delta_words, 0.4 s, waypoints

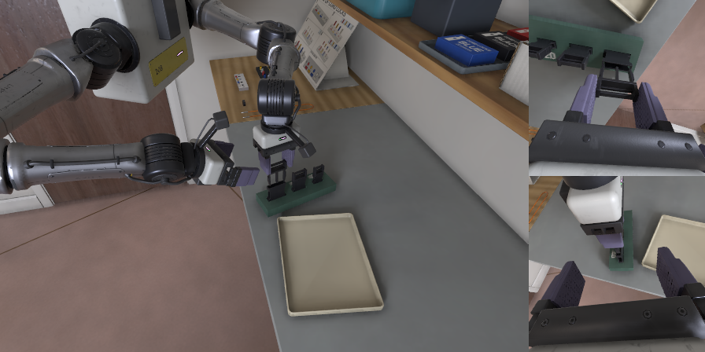R -64 450 555, 73 47 49, 56 0 -83, 94. L 20 503 620, 0 100 -1, -89 0 -45, 49. Camera 642, -1 66 75, 100 2 0

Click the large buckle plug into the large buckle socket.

R right 0 L left 1 down 4 away 1 close 10
